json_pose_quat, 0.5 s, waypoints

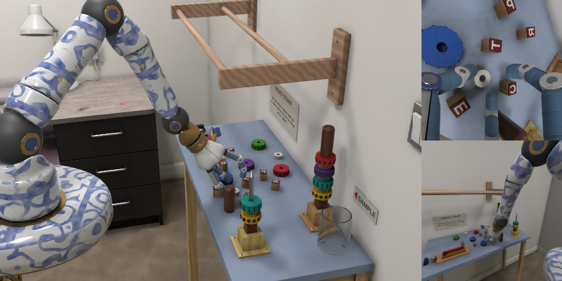R 521 292 45, 61 8 -79, 51 -80 32, 43, tips 0 -30 147, 25 15 146, -25 15 147. Base. Camera 492 -912 799, -2 89 -46, 100 2 -1
{"arm": {"position": [0.521, 0.292, 0.045], "rotation": [0.067, 0.893, 0.309, 0.320], "gripper": 0.043, "thumb": [0.000, -0.030, 0.147], "index": [0.025, 0.015, 0.146], "middle": [-0.025, 0.015, 0.147]}, "base": [0.000, 0.000, 0.000]}

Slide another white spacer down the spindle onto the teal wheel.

{"arm": {"position": [0.532, 0.291, 0.023], "rotation": [0.063, 0.892, 0.311, 0.321], "index": [0.026, 0.015, 0.146]}}
